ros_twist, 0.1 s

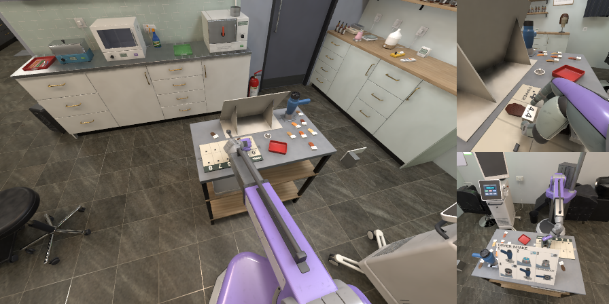R 748 369 26, 49 36 -79, 61 -80 1, 18, tips 15 21 122, 15 73 123, 7 34 81, -8 30 74, -18 31 65. Base. Head 20 50. Camera 29 199 818, 60 22 -77, 34 -94 0

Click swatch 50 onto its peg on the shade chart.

twist: {linear: {x: 0.000, y: 0.000, z: 0.000}, angular: {x: 0.00, y: 0.00, z: 0.00}}
gripper: {position: 0.017}
thumb: {thumb_x: 0.002, thumb_y: 0.010, thumb_z: -0.001}
index: {index_x: 0.000, index_y: 0.000, index_z: 0.000}
middle: {middle_x: 0.001, middle_y: 0.003, middle_z: 0.009}
ring: {ring_x: 0.000, ring_y: 0.000, ring_z: 0.000}
little: {little_x: 0.000, little_y: 0.000, little_z: 0.000}
cmd_vel: {linear: {x: 0.000, y: 0.000}, angular: {z: 0.00}}
head: {pan: 0.00, tilt: 0.00}
